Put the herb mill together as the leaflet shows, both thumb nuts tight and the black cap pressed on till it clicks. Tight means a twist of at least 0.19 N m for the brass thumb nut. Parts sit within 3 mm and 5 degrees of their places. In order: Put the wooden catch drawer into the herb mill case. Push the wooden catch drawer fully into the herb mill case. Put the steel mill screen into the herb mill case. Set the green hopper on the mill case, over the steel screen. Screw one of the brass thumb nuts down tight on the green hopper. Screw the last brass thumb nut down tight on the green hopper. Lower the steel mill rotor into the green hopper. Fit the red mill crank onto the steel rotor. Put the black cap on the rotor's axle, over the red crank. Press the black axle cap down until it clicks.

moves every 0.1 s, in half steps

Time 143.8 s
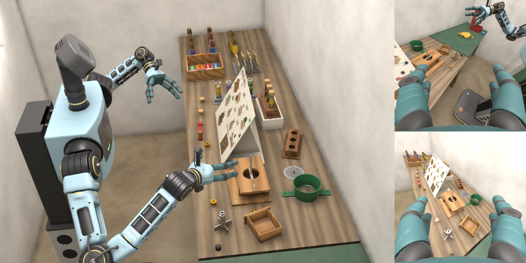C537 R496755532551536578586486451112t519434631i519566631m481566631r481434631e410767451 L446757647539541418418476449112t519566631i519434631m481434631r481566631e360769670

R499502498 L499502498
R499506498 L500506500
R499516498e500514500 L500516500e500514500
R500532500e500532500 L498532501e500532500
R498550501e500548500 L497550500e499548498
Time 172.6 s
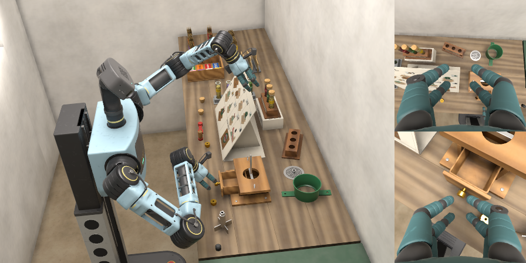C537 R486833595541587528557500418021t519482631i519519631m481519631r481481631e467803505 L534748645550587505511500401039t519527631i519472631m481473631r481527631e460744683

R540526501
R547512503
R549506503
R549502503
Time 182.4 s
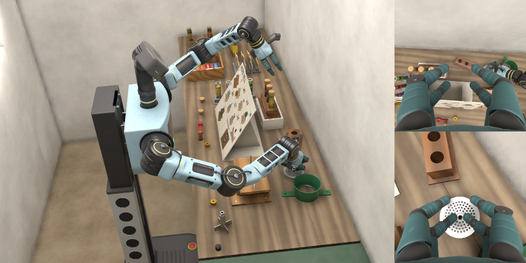C537 R578837622524585548590499457034t519475631i519525631m481513629r481487629e506788547 L561748673550587505511500401039t519527631i519472631m481473631r481527631e487744711

R474408490500504500500e504484461
R458394483500508500500
R444388479501510502500
R437384477501510502500
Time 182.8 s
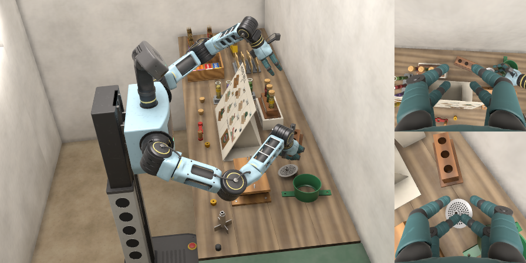C537 R572820619526584547588499453034t519475631i519525631m481507627r481493626e507786539 L561748673550587505511500401039t519527631i519472631m481473631r481527631e487744711

R433384475500510503500
R433388475498510501500
R449418482
hold
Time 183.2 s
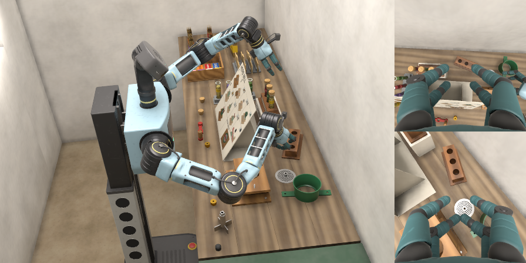C537 R562803616528585545586499448034t519475631i519525631m481507627r481493626e507781531 L561748673550587505511500401039t519527631i519472631m481473631r481527631e487744711

hold
hold
hold
R503514500500494500500m500518504r500482505
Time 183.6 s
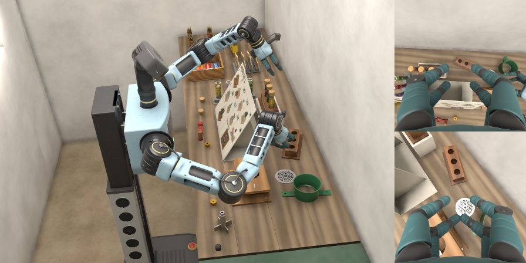C537 R562802616528585545585500448034t519475631i519525631m481507627r481493626e507780530 L561748673550587505511500401039t519527631i519472631m481473631r481527631e487744711

R507528502500486500500
R514548501500474500500
R519564505500466500500
R522574505500460500500
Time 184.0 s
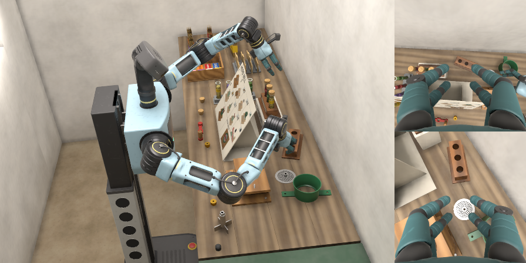C537 R564809616522585548591500459034t519475631i519525631m481523631r481477631e506782531 L561748673550587505511500401039t519527631i519472631m481473631r481527631e487744711

R522580505502460499500
R519582505502466499500
R515582503502474499500
R508570501500484500500
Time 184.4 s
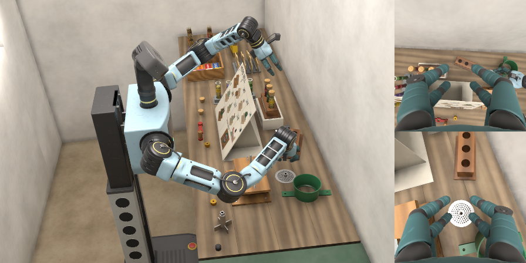C537 R568823617511585552598500479034t519475631i519525631m481524631r481476631e506785536 L561748673550587505511500401039t519527631i519472631m481473631r481527631e487744711

R502554499
R499534498
hold
hold
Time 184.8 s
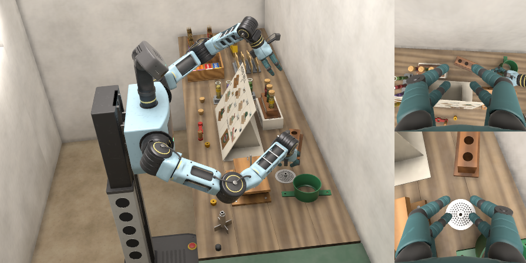C537 R568829617510585552598500481034t519475631i519525631m481524631r481476631e506787537 L561748673550587505511500401039t519527631i519472631m481473631r481527631e487744711

hold
hold
R500518500
R500534500
R498550501
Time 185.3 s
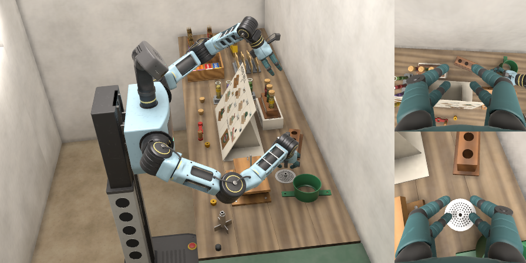C537 R568832617510585552598500481034t519475631i519525631m481524631r481476631e505788538 L561748673550587505511500401039t519527631i519472631m481473631r481527631e487744711

R498554501
R497552500
R499546498500500497500
R499532498
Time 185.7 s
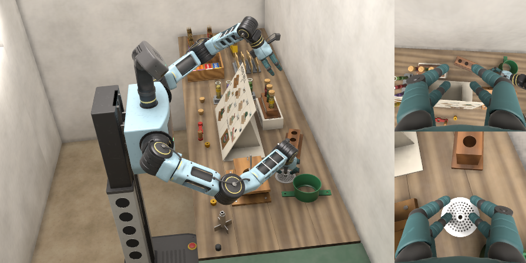C537 R568840617510585552598500481034t519475631i519525631m481524631r481476631e504791539 L561748673550587505511500401039t519527631i519472631m481473631r481527631e487744711

hold
hold
R497502500
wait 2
Rm500496501r500504501
